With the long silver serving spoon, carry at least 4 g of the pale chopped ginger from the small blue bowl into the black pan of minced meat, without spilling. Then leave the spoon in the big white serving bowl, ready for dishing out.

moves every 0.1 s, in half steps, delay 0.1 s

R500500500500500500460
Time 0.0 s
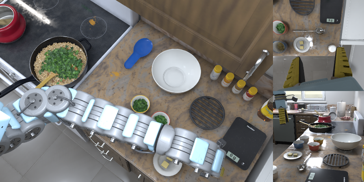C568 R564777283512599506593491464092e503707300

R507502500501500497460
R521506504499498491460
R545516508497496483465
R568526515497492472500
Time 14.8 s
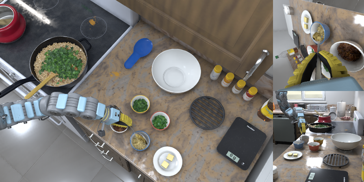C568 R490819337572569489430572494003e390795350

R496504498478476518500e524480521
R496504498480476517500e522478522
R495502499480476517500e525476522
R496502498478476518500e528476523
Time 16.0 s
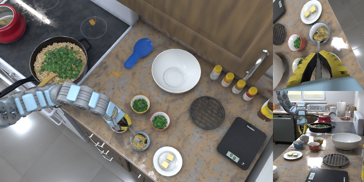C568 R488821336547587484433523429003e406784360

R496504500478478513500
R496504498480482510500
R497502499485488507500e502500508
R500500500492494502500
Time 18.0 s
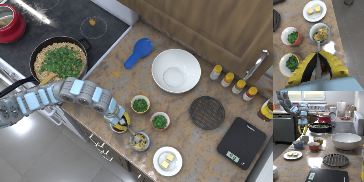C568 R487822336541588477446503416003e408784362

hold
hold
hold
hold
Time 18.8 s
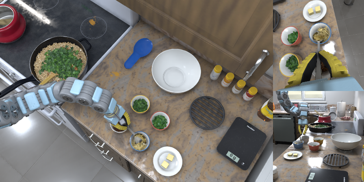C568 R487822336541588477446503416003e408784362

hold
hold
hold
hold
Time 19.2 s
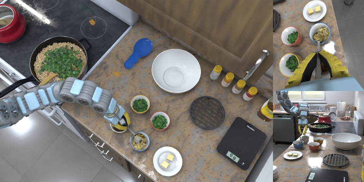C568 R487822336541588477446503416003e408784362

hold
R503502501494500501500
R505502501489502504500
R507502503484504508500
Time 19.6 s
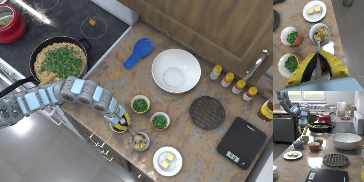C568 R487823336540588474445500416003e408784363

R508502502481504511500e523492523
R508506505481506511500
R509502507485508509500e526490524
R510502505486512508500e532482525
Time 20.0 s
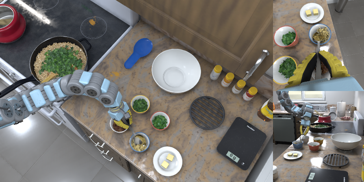C568 R489823337532586461443485420003e413783367

R510500505489514509500e532478523
R508500505492512507500e528482516
R504498502496510505500e521486511
R502500503
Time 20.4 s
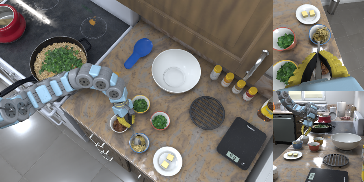C568 R491823338523585452437476427003e419780371

hold
R499500498
hold
hold
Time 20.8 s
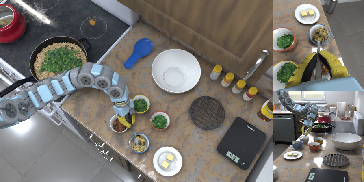C568 R491823338522585452436475427003e421779372

hold
hold
hold
hold
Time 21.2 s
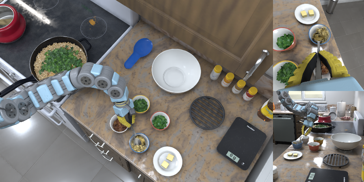C568 R491823338522585452436475427003e421779372

hold
hold
hold
hold
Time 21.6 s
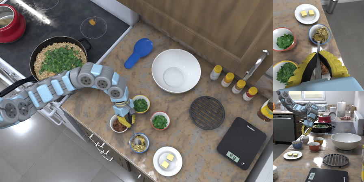C568 R491823338522585452436475427003e421779372

hold
hold
hold
hold
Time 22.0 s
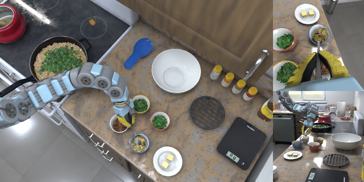C568 R491823338522585452436475427003e421779372

hold
hold
hold
hold
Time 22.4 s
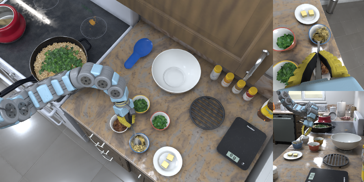C568 R491823339522585452436475427003e421779372

hold
hold
hold
hold
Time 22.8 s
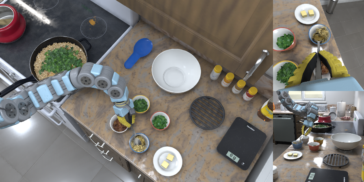C568 R491823338522585452436475427003e421779372

hold
hold
hold
hold
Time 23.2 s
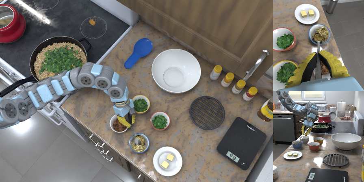C568 R491823338522585452436475427003e421779372

hold
hold
hold
hold
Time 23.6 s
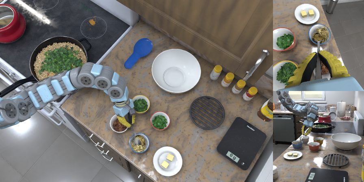C568 R491823338522585452436475427003e421779372

hold
hold
hold
hold
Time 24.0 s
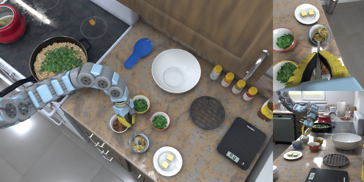C568 R491823338522585452436475427003e421779372

hold
R500496500499498503500
R500492500500494507500e508484505
R499486498500492512500e512472509
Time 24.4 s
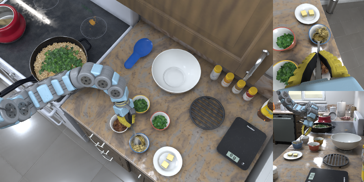C568 R491823339521585452437474427003e421778372

R499484498501490513500e512468509
R497482499501488513500e509474507
R494482501497488511500e505478509
R493486504492490507500
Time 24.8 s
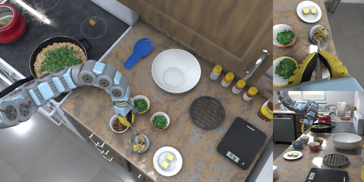C568 R490819338517587454446469422003e424772374

R491490508490492503500
R489494509487494498500
R487496510484496493500
R487500513483496491500
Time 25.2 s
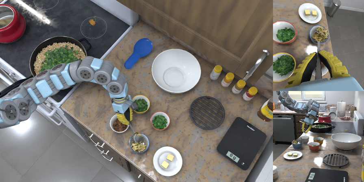C568 R488817340519584448451462421003e421772377

R487502513482496490500
R492502510485498490500
R495500508489498493500
R499498505
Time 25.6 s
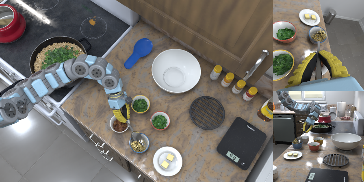C568 R486818342525575439450456425003e414776380

R499500503499500498500
R502498499
hold
hold
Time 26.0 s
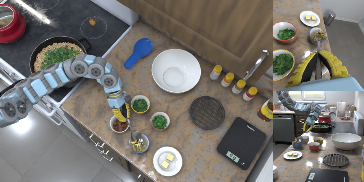C568 R486818343526574438450456426003e412777380

R500500500
hold
hold
R500500500498500497500
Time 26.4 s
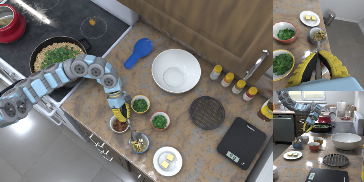C568 R486818343526574438450456426003e412777380

R498502501495498496500
R493506504491496493500
R491508505487496489500
R490512506483494487500
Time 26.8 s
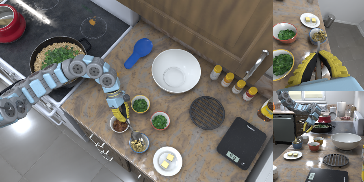C568 R485819343530570435449455427003e410779381

R490512506481492484500
R487512506480492482500
R489512504477494481500
R490510503477494481500
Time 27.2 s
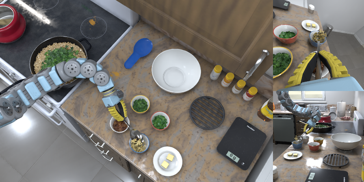C568 R482821344541555428447450431003e401787380

R491508501477492481500
R489506504478488483500
R487500510481488484500
R482490525486486488500
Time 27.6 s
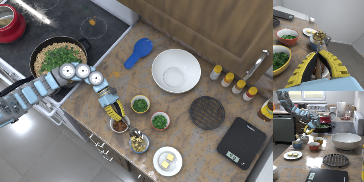C568 R480823345553536423444446437003e393796377

R478482541489484490500
R470476562494482494500e451504508
R464470580496480498500
R458468589499478498500
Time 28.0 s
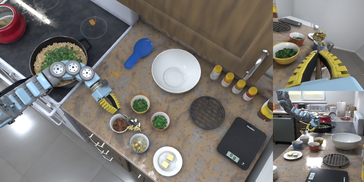C568 R475818356564528429450446433003e383799377

R454472591499478498500
R449472589499478498500
R442472586500478500500
R437476582498478501500e436482510
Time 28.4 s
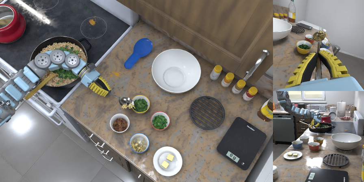C568 R464812376576528441462446425003e369795382

R434478577498478501500e438486505
R429480576500478500500e433484501
R423482574500478500500e432484496
R420486569499478498500
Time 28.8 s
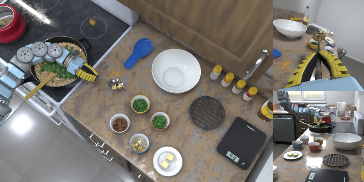C568 R448807394584529455476445420003e354790383

R417488564500476500500
R414490559500476500500
R410492556500476500500
R406496550500476500500
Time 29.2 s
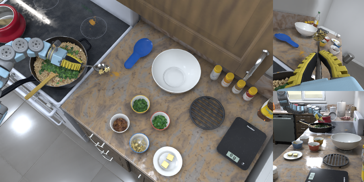C568 R429804408591529471491445417003e338786381

R403498544500476500500
R402502538499476498500e442498462
R400504535500476500500e446498460
R400506528500476500500
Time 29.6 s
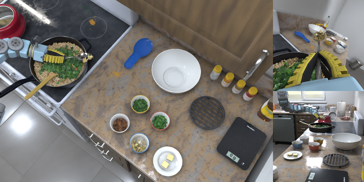C568 R408804417595529489507445417003e324783374

R400508523500476500500
R406510515498476504500e457500449
R418512507496474509500e465498446
R441512498494474513500e471486445
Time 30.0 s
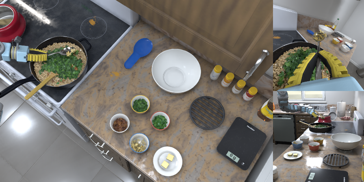C568 R386806421595532506524445420003e313782363

R464510487487476517500e479476450
R488506479475474517500e489474455
R506502471462472511500e498478462
R516498472452470501500e505492469
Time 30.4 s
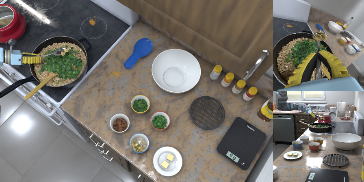C568 R380808418587546519546439436003e308777352

R515492475443466490500e511512475
R515486479436464483500e517530478
R513484483433462477500e511520484
R516480488431462474500e507512489
